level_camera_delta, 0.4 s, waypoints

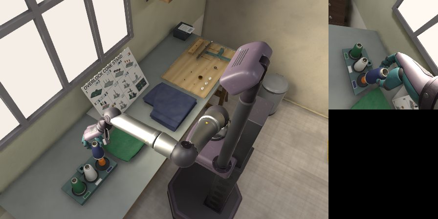R -324 1132 648, 0 100 0, -100 0 -9, 35, tips 16 20 124, 24 70 126, 6 70 125, -10 43 56, -22 42 51. Base. Camera 1363, 1 79 61, 100 -1 0

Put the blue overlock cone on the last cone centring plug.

R500542499500500500485t501518496i499490498m500492498r500500500l500500500 B500500500
